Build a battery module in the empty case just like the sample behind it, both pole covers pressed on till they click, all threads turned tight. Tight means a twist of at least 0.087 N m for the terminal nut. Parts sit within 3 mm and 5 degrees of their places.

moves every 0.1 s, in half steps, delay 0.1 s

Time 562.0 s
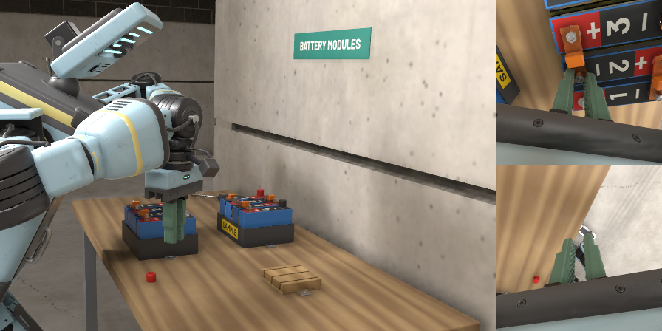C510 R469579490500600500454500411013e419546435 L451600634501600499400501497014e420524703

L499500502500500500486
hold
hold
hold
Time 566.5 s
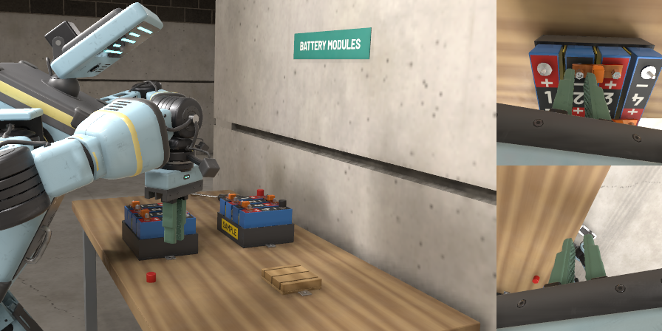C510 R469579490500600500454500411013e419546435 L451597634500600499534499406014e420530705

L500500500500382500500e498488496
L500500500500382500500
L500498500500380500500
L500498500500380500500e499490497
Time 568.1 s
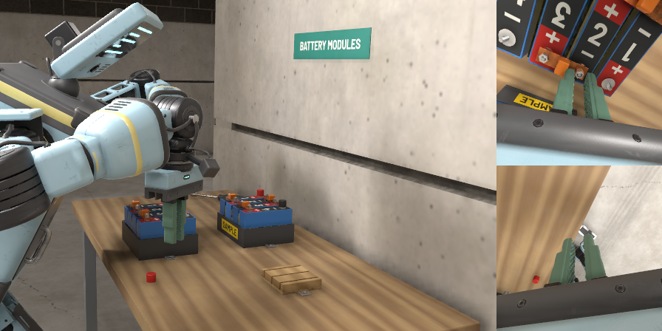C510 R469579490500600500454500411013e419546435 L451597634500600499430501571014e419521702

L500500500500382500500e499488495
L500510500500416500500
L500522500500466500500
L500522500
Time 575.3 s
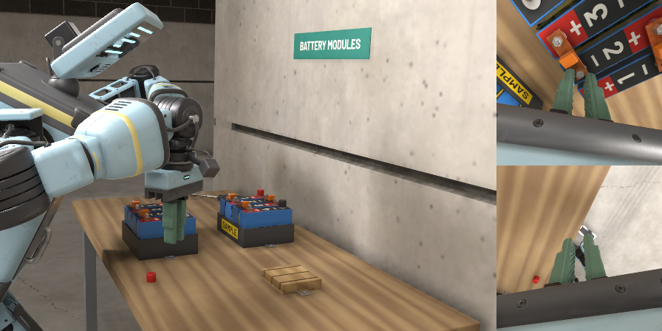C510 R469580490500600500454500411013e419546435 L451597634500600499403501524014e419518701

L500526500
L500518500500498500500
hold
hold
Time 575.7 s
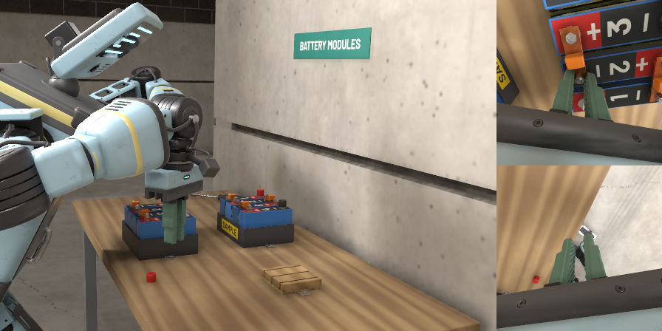C510 R469579490500600500454500411013e419546435 L451601634500600499400500497014e420520701

L500498500500500500486
hold
hold
hold
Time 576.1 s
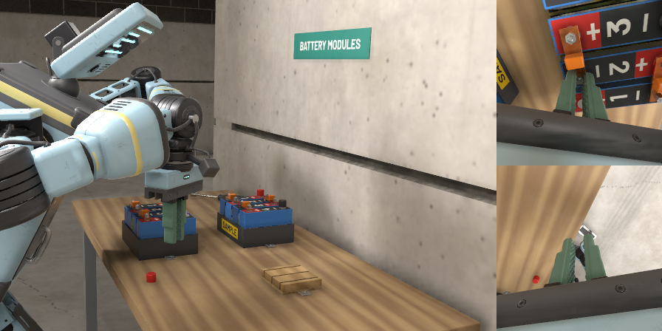C510 R469579490500600500454500411013e419546435 L451600634500600499400500497009e420520701

L500500500500502500500
L500500500500536500500e500498500
L500500500500582500500
L502500501500608500500e501508503
L502500501500614500500
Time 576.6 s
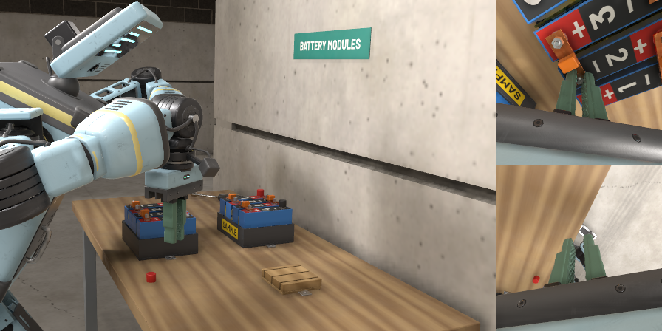C510 R469579490500600500454500411013e419545435 L451601634500600499407500536009e421520701

L502500501499614497500e498508503
L500500500498616499500
L500500500500616500500
L500500500500616500500e502506501
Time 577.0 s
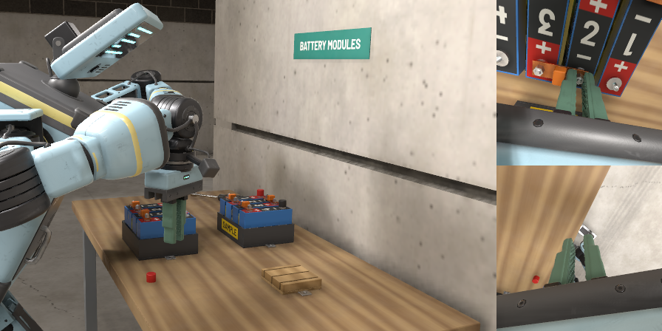C510 R469579490500600500454500411013e419546435 L451601634500600499467501594009e420522702

L500500500498616499500
L500500500498614499500
L500500500500616500500e502506501
L500500500500616500500
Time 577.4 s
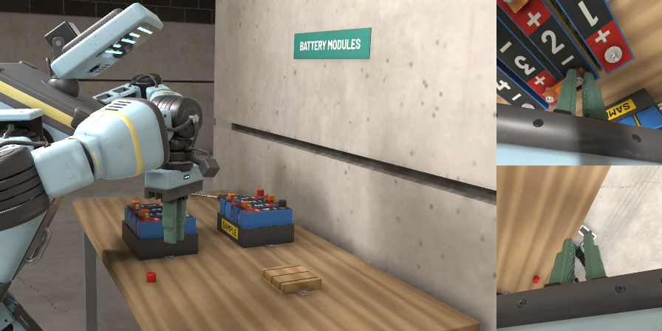C510 R469579490500600500454500411013e419546435 L451601634500600499551501586009e421525703

L500500500500616500500
L502500501498616499500e498506503
L500500500498616499500
L500500500500614500500
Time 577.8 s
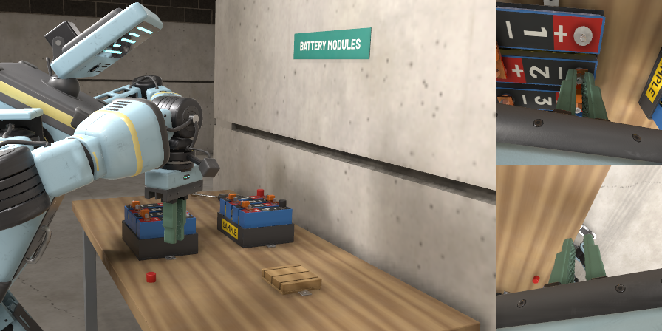C510 R469579490500600500454500411013e419546435 L451601634500600499599500515009e421526703

L502500501500614500500e502510501
L502500501500616500500
L502500501500616500500e501506503
L502500501500614500500
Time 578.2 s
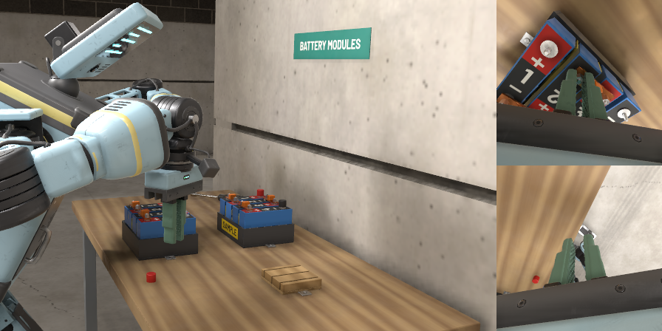C510 R469579490500600500454500411013e419546435 L451601634500600499576499435009e421528704

L502500501500616500500e500500500
L502500501500616500500
L502500501500616500500
L502500501500614500500e501508503
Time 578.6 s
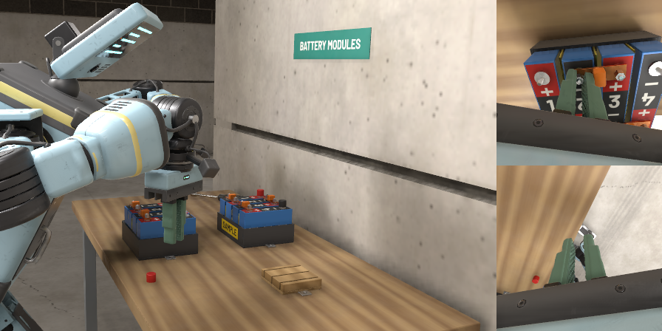C510 R469580490500600500454500411013e419546435 L451601634500600499500499400009e421529704

L502500501500582500500
L500500500500536500500
hold
L499500502
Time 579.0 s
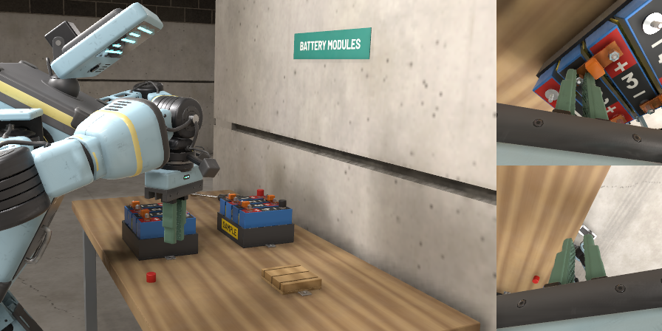C510 R469579490500600500454500411013e419546435 L451601634500600499454499411010e421531704

L499500502500500500510
L499500502500500500503
hold
L498486499
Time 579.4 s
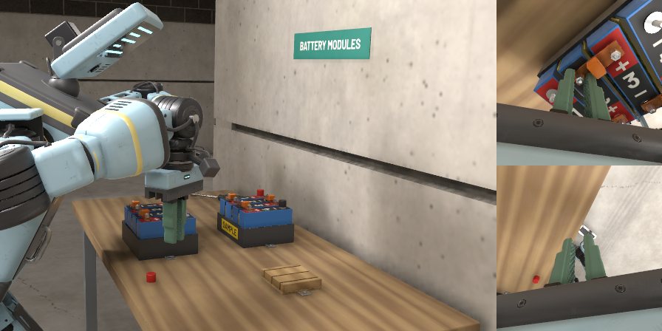C510 R469579490500600500454500411013e419546435 L451601634500600499453499412013e421531705

L500470500
L500466500e493480500
L499474497e497482498
L500486481500504500500e512482484
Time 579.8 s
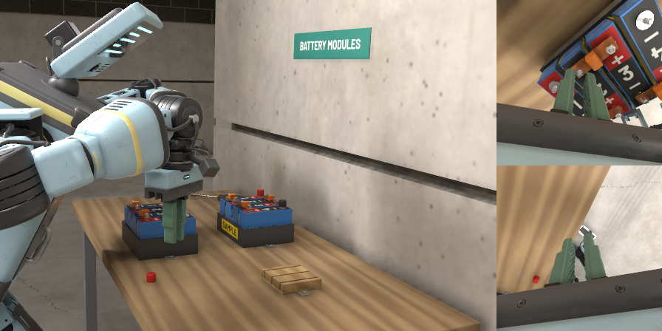C510 R469579490500600500454500411013e419546435 L451595634500600499453499411013e420528705

L498496457500508500524e533486469
L497498424500514500500e559484442
L497500393500520500500e580482410
L497500377500524500500e584484392
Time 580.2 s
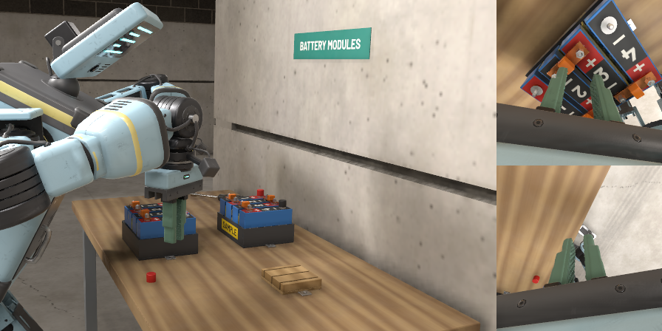C510 R469579490500600500454500411013e419546435 L451594622500600499446499416037e427525698

L496500371500524500500e577486381
L495500373500524500500e566492376
L495502373500526500500e553494373
L496518371500526500500
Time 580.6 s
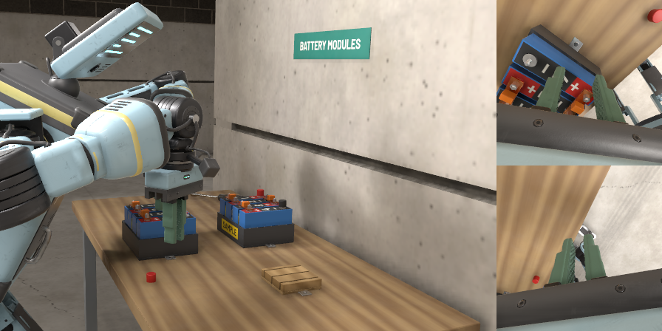C510 R469579490500600500454500411013e419546435 L450594594500600500432500427037e445521672

L497540370498524499500
L496564376498522499500
L496576387500522500500e519550380
L498566415500518500500e506544408
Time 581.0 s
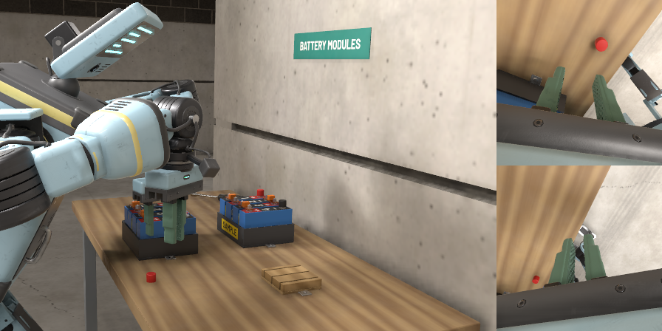C510 R469580490500600500454500411013e419546435 L449604566500600501420500441037e454527644

L499544443498512499500e501530440
L502524473
L502510492
hold
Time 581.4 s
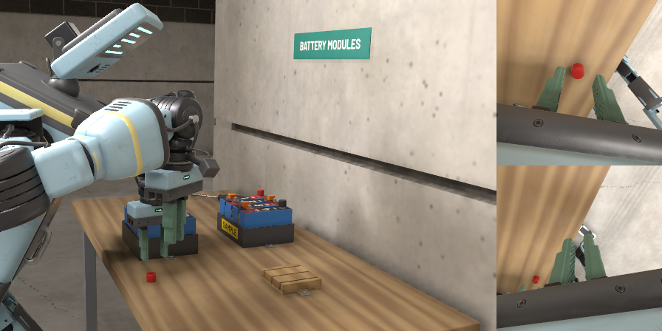C510 R469579490500600500454500411013e419546435 L449612555500600501415500447037e455534629

hold
L491516511
L485536521
L489554519
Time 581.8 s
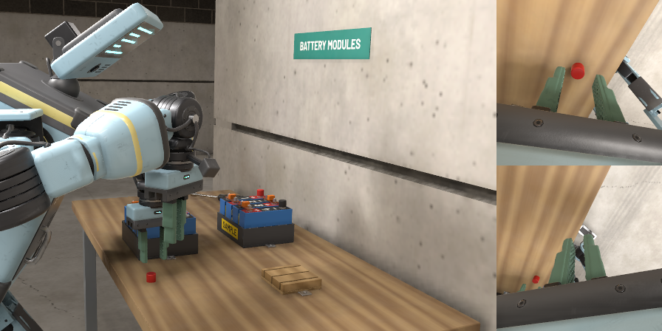C510 R469579490500600500454500411013e419546435 L448615557500600500415500447037e455535629

L494560510
L498548503
L500530500
L500514500
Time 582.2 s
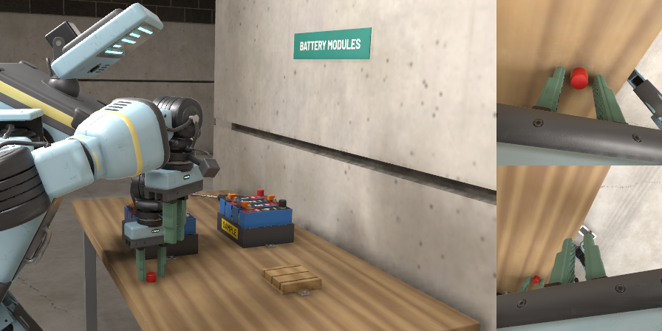C510 R469579490500600500454500411013e419546435 L447626559500600500415500447037e456541630

hold
hold
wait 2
L500500500500500500463
hold
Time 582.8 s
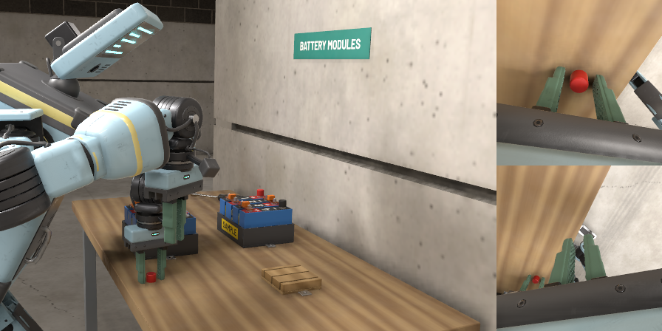C510 R469579490500600500454500411013e419546435 L447627559500600500415500447036e456542630

hold
hold
L502498501
L500484507500498500500
L499464521500496500500
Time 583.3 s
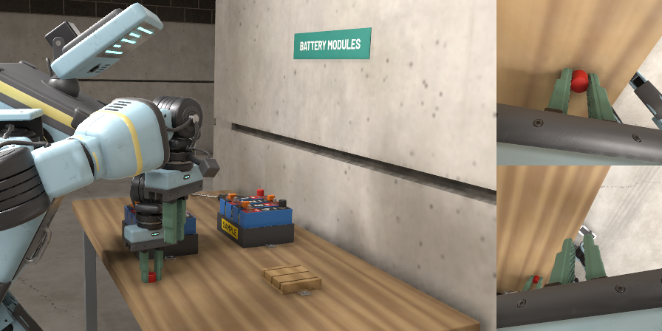C510 R469579490500600500454500411013e419546435 L447627559500600500415500447021e456542630

L499438551500492500500
L501418580500486500500e493436589
Re501498498 L501410603500482500500e482430611
L500408617502480501500e469436624
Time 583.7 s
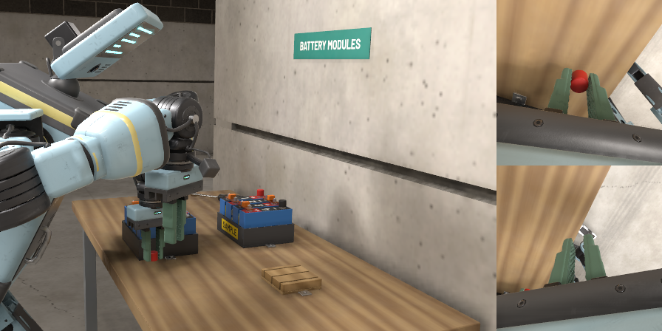C510 R469579490500600501454500411013e419546435 L447614569500600500419500441021e455533642

L500414624502480501500e456446635
L500426624502478501500e444456632
L500452624502478501500e437476628
L500476624502478501500e431496622
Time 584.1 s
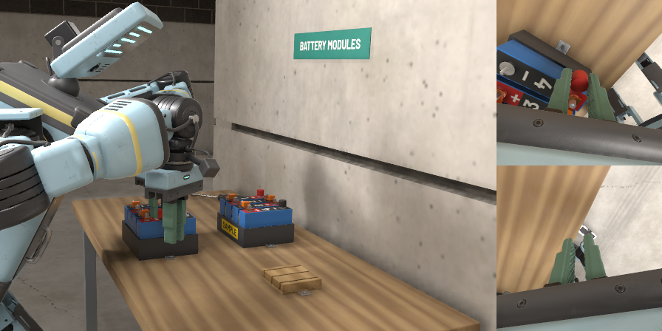C510 R469580490500600501454500411013e419546435 L447596595501600500429500429021e445521670

L500492624502478501500e424512618
L501500622500480500500e415520610
L499502621500480500500e406524602
L500502617502480501500
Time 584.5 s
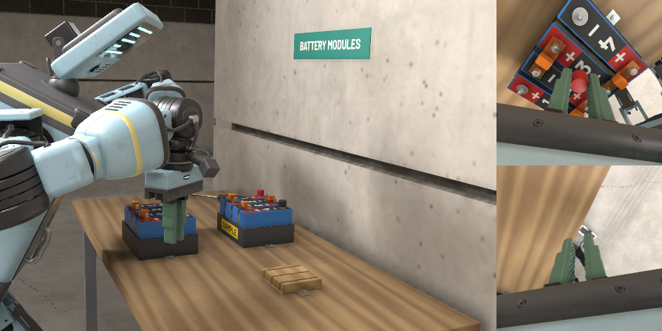C510 R469580490500600501454500411013e419546435 L446593622500600500441500419021e428522696

L500506593502482501500
L503512569502486501500
L501512540
L501510517500498500500
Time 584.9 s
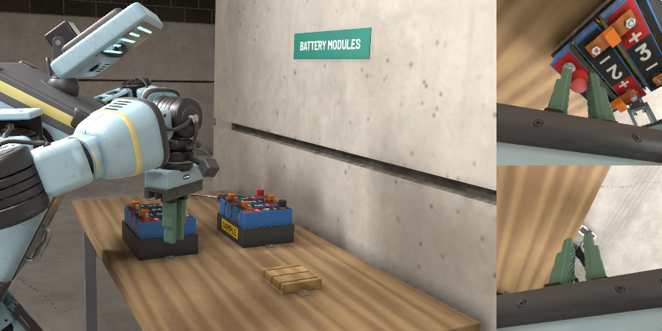C510 R469579490500600500454500411013e419546435 L446594643500600500452500412021e410529711

L501506505
hold
hold
L500506500
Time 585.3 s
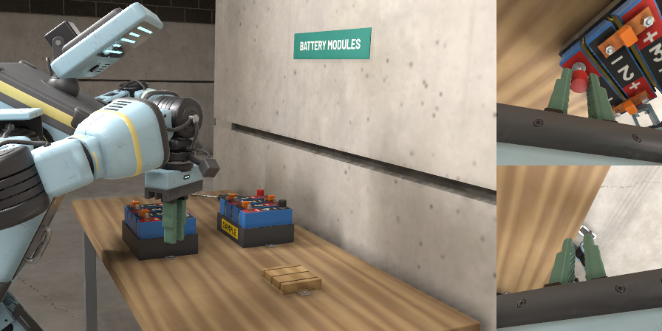C510 R469579490500600500454500411013e419546435 L446595645500600500453500412021e408530712

L500512500
L500514500
L500514500498500499500
L500516500
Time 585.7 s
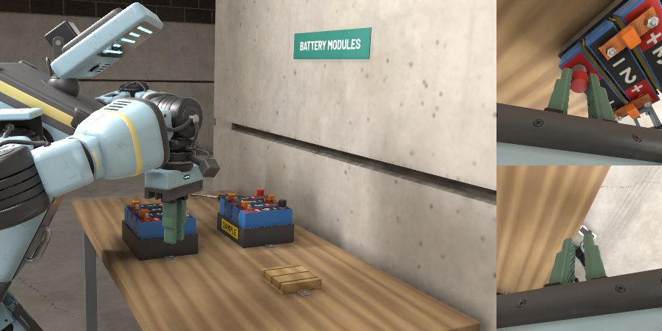C510 R469579490500600500454500411013e419546435 L446598645500600500453500412021e409531712

L500516500
hold
L500502500
hold
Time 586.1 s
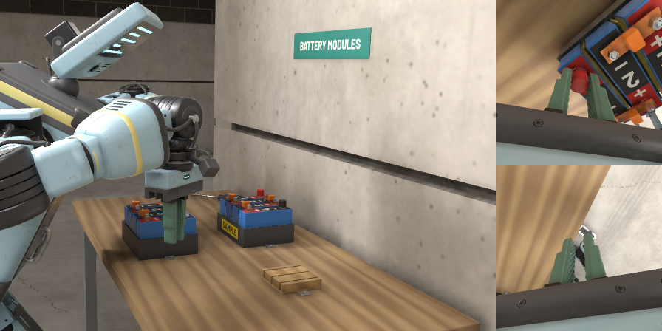C510 R469579490500600500454500411013e419546435 L446600645501600499453500412021e409533712

hold
L500506500
L500510500e502494497
L500510500e502494497
L500512500e503504499
L500516500
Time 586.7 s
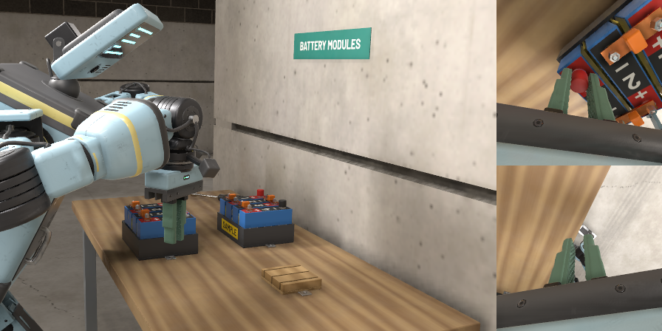C510 R469580490500600500454500411013e419546435 L446601645501600499453500412021e409532712

L500518500
L500520500
L498520499
hold
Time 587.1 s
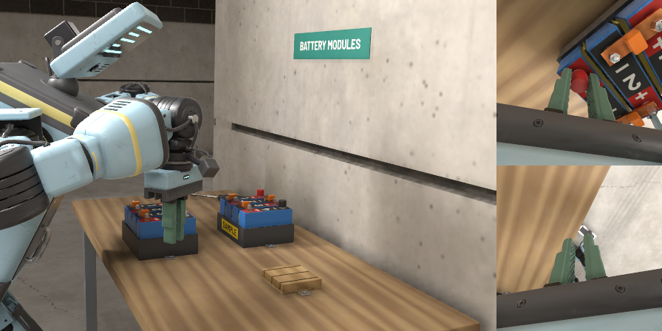C510 R469580490500600500454500411013e419545435 L446601645501600499453500412021e409532712

L497520501
hold
hold
L497508501
L497498501
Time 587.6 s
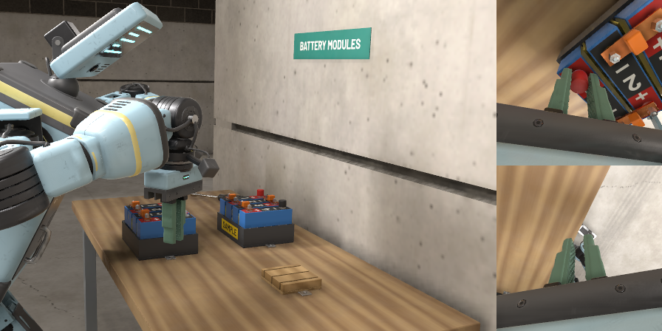C510 R469580490500600500454500411013e419546435 L446602645501600499453500412021e409533712

L497496501
L498496499501500503511
hold
L500496500500500500500
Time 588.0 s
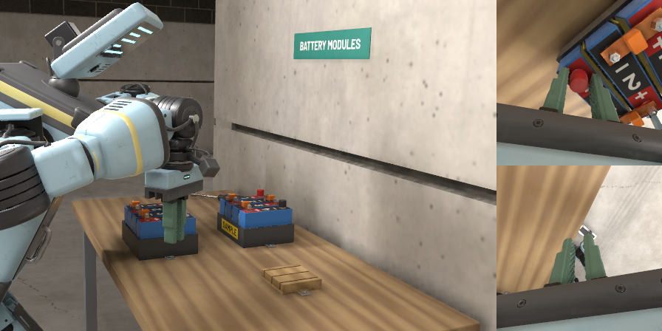C510 R469579490500600500454500411013e419546435 L446601645500600499453500412032e409533712

hold
L500498500
L500482500
L500464500
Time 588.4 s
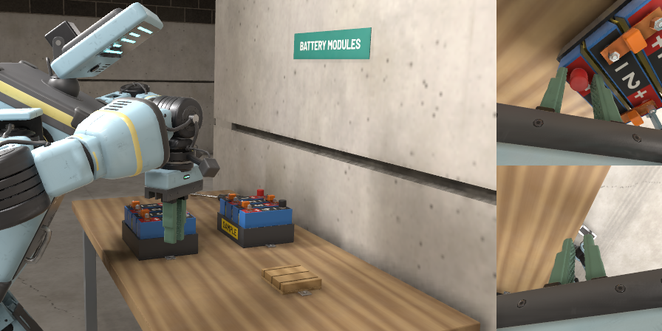C510 R469579490500600500454500411013e419546435 L446600645500600499453500412032e409532712

L500456500
L500460500
L500476500
hold
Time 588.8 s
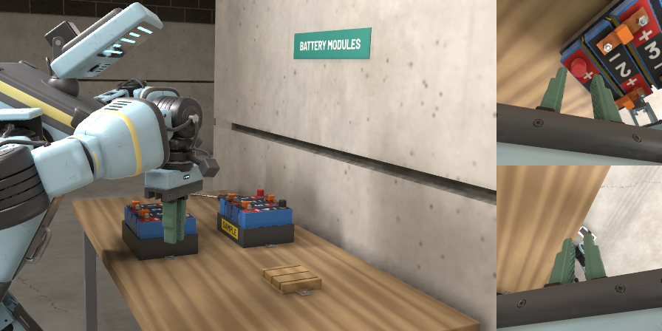C510 R469579490500600500454500411013e419546435 L446592645501600499453500412032e408530712

hold
hold
B503501500
B511504500
B517507501
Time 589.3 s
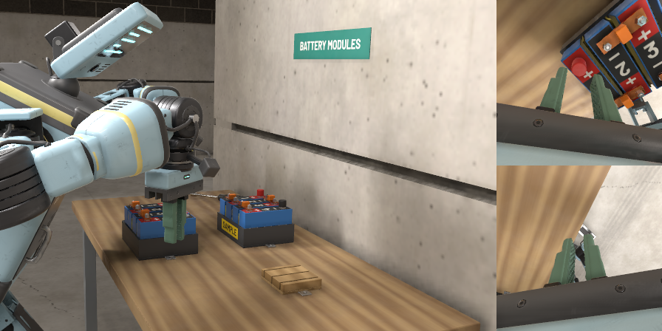C510 R470579490500600501454501411013e419546436 L446591645501600500453500412032e408529712

B515506501
hold
hold
hold
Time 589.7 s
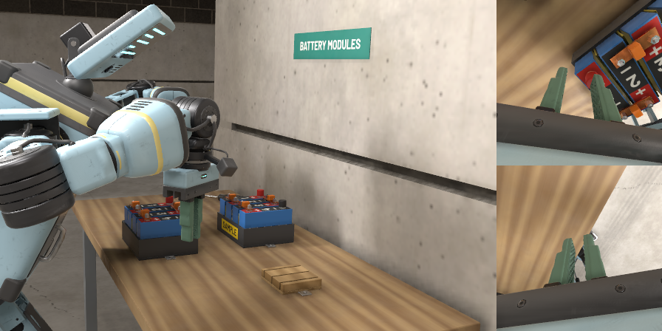C510 R476580494500600500454500411013e425546439 L452592649500600499454499411032e413529715

hold
hold
hold
hold
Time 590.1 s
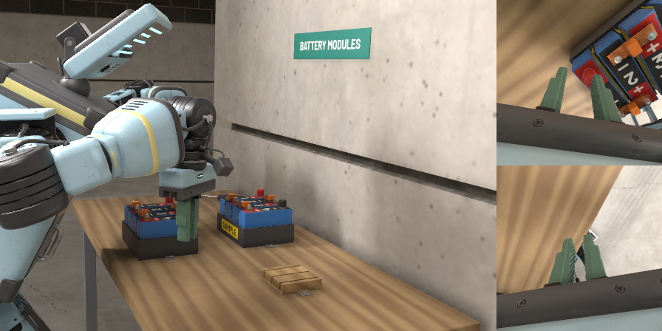C510 R475579493500600500454500411013e424546438 L451592648500600499454500411032e412529715

hold
hold
hold
L509502512500496500500
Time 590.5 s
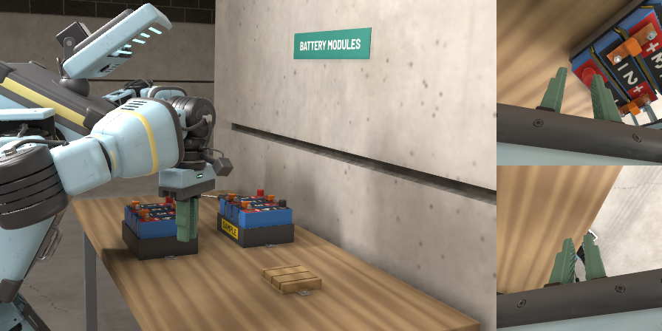C510 R475579493500600500454500411013e424546438 L451591648500600499454500411032e412529715

L520506529500488500505
L536510552500478500500
L552516576500472500500
L561522588500466500500
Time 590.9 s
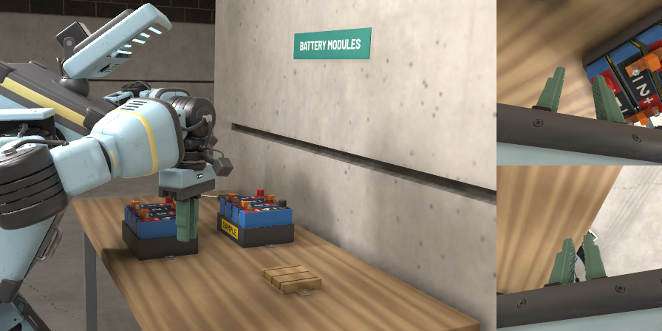C510 R475579493500600500454500411013e424546438 L457593657500600499464500407037e410532717

L566526596500462500500e483514509
L568530597500462500500
L569534598500462500500
L569538598500462500500
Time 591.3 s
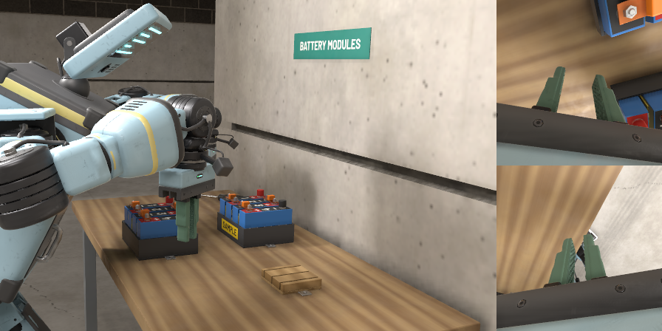C510 R475579493500600500454500411013e424546438 L471599678500600499492499400037e406536719

L570536596501462498500
L570532596503462499500
L572528597500462500500e541504483
L570524596500462500500e549502476
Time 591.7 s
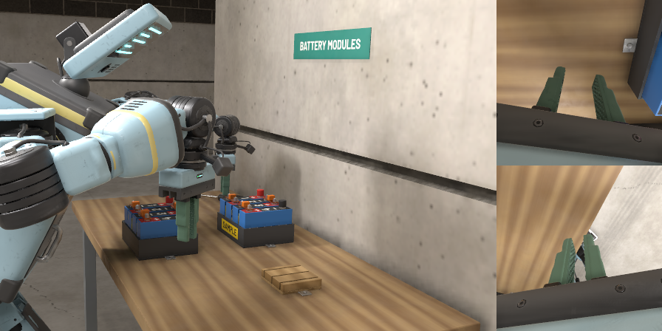C510 R475579493500600500454500411013e424546438 L485607700499600500520500402037e410539718

L570522596501462498500
L565518586501466498500
L558512575501472498500
L542508554503478499500
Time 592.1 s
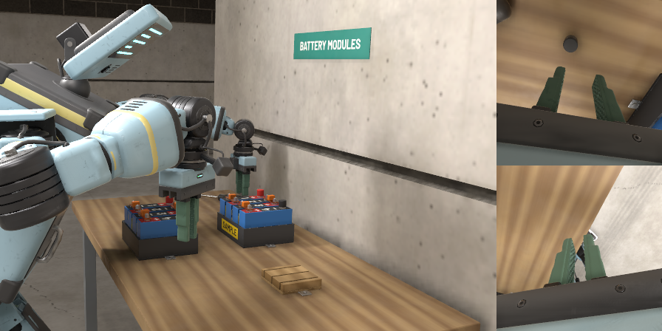C510 R475579493500600500454500411013e424546438 L499611721499600499545500411037e422541712

L527504533501486498500
L515502514501494498500
hold
hold
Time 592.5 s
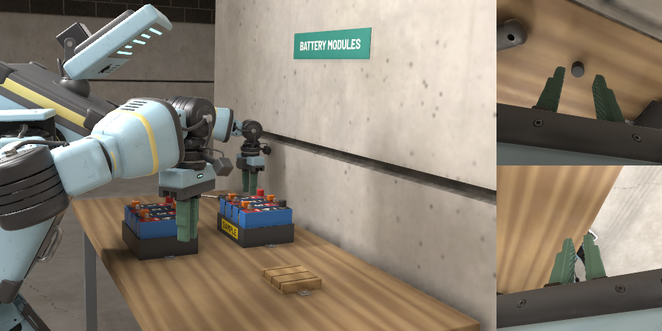C510 R475579493500600500454500411013e424546438 L504612727500600500553500415037e430544707

L501500498500500500500
hold
L500502500
L491516495
L481534489
L485552491
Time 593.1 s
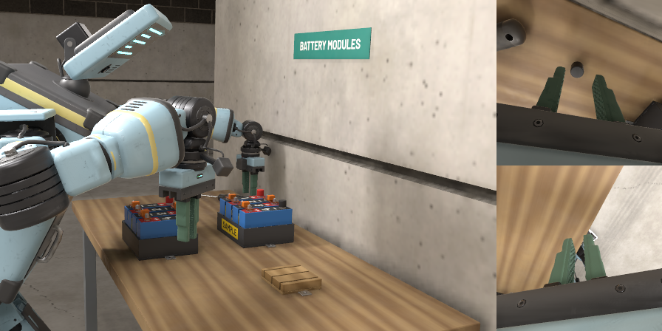C510 R475579493500600500454500411013e424546438 L503614727500600500553500415037e430545707

L495560497
L498552499
L500534500
L500516500
